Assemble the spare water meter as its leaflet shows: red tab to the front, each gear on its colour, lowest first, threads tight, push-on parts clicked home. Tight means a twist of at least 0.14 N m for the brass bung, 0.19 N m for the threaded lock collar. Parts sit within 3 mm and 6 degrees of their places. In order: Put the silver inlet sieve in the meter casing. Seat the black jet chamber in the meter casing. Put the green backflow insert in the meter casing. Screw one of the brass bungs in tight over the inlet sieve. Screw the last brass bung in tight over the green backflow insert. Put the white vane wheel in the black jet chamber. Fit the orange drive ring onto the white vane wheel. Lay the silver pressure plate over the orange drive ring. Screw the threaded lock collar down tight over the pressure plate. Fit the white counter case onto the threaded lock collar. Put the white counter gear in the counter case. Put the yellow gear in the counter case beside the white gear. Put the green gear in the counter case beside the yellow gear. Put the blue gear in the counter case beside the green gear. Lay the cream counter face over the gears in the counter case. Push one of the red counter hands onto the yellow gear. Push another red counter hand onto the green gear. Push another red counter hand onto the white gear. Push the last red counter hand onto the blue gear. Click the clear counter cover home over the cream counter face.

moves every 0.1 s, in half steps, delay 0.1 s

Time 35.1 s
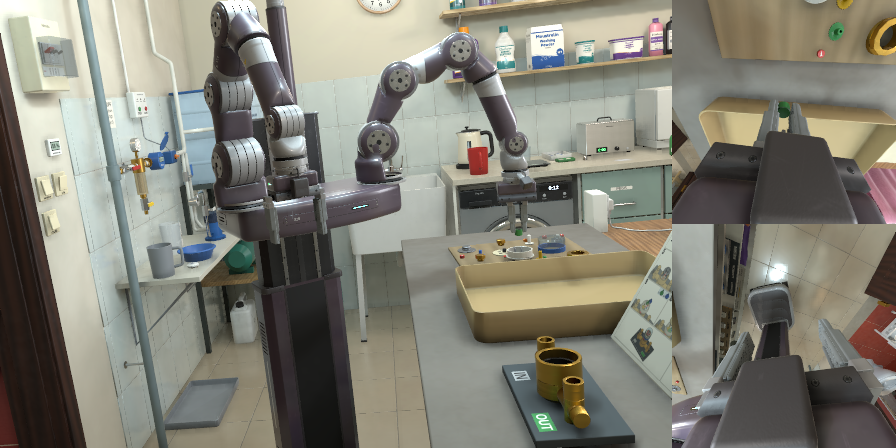C511 R474568562500600500410500457094e451455598 L610599648501600501597499476018e578479651

L476484411497530501500
L481488436499522502500
L490492468497512501500
L497496489497504501500
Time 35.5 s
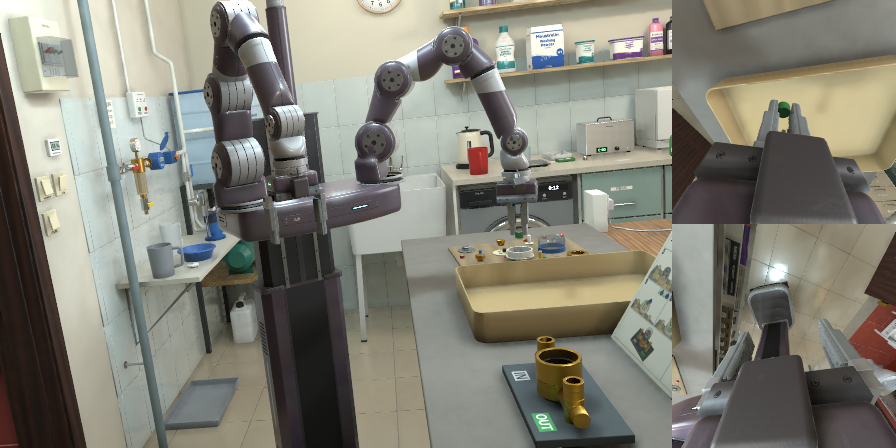C511 R474568562500600500410500457094e451455598 L607597634500600501592500460018e575477643

hold
hold
hold
hold
B502499500
